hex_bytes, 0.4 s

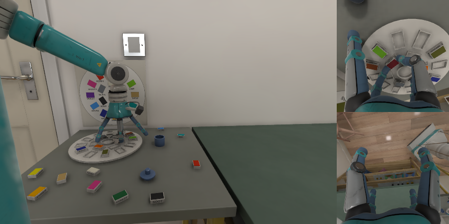R 512 -11 -248, 0 100 0, -66 0 75, 126, tips 0 -73 123, 72 0 123, 0 72 123, -72 0 123. L -163 220 499, 0 100 0, 27 0 -96, 24, tips 0 18 123, 85 0 117, 0 -19 124, -75 0 122. Base. Head 49 15. Camera 244, 0 25 97, 100 0 0

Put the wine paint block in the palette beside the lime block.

8008008008008008000008008008008008008008008008008008008007F68067EA800800800B3680086C8038398007CE80079580677B8007BE800800800800800
